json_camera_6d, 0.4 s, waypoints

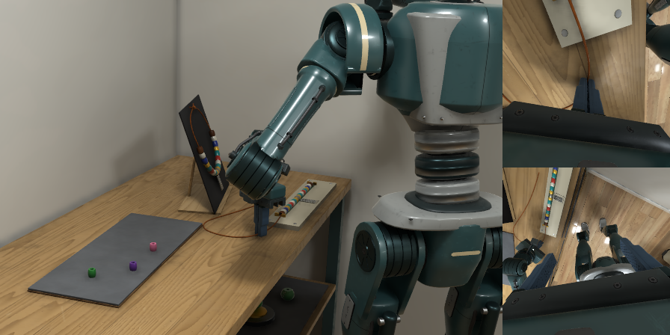R 290 -218 1625, -4 96 28, 97 -4 24, 110. L 23 147 1586, -3 96 28, 63 23 -74, 1. Base. Camera 601, 4 -96 -28
{"right": {"position": [0.290, -0.218, 1.625], "rotation": [-0.241, -0.283, 0.928, 0.970, -0.035, 0.241], "gripper": 0.110}, "left": {"position": [0.023, 0.147, 1.586], "rotation": [0.772, -0.153, 0.617, 0.635, 0.235, -0.736], "gripper": 0.001}, "base": [0.000, 0.000, 0.000]}

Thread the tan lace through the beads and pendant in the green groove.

{"right": {"position": [0.290, -0.218, 1.626], "rotation": [-0.241, -0.283, 0.928, 0.970, -0.035, 0.241], "gripper": 0.110}, "left": {"position": [0.038, 0.136, 1.601], "rotation": [0.623, -0.200, 0.756, 0.782, 0.190, -0.594], "gripper": 0.000}, "base": [0.000, 0.000, 0.000]}
